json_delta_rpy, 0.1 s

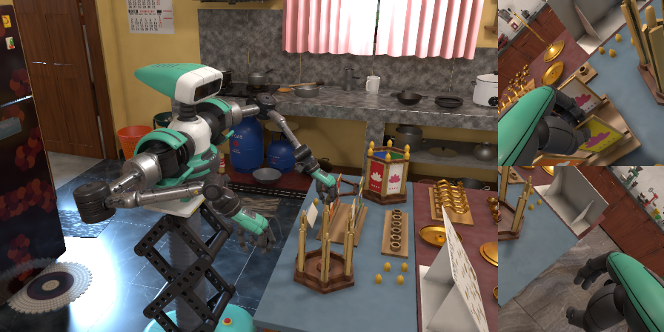R 397 -400 331, 0 0 -100, 96 26 0, 34, tips 15 22 124, 24 71 125, 6 71 125, -10 40 66, -21 39 60. L 499 236 164, 4 -1 -100, -99 10 -4, 0, tips 16 -42 123, 21 -57 124, 4 -56 123, -10 -40 66, -22 -39 59. Base. Camera 713 -1379 1031, -29 87 -40, 95 31 -2

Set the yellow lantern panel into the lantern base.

{"right": {"grip": 0.36}, "left": {"position": {"x": -0.3, "y": -0.1, "z": 6.3}}}
